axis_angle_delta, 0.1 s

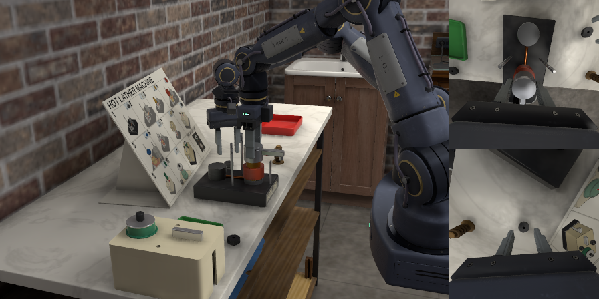R 598 -175 56, -1 0 -100, 84 55 0, 41. L 471 -5 126, 1 0 -100, 0 -100 0, 47. Base. Camera 132 1123 555, 32 -88 -34, -94 -34 -3

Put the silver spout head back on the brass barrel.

right position: 0.0 0.0 0.0
left position: 0.0 0.0 -0.1; rotation: -0.74 -0.63 0.23 0.1; gripper: 3.7
base: 0.0 0.0 0.0
